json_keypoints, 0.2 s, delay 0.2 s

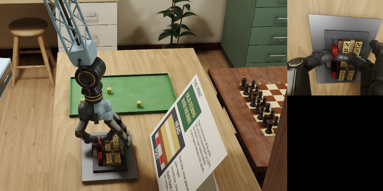R 536 -36 43, 7 0 -100, 98 17 7, 5, tips 0 -16 158, 30 95 176, 0 12 160, -30 95 176. Camera 698 -1245 1030, -1 84 -55, 100 3 3
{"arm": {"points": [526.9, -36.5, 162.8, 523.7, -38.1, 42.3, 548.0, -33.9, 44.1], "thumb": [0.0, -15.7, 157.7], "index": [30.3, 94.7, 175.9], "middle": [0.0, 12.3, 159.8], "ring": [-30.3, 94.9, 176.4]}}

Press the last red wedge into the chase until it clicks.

{"arm": {"points": [527.7, -36.2, 165.1, 525.6, -37.7, 44.6, 547.2, -34.0, 46.2], "thumb": [0.0, -16.4, 158.1], "index": [30.3, 95.3, 176.5], "middle": [0.0, 11.5, 160.8], "ring": [-30.3, 95.3, 176.2]}}
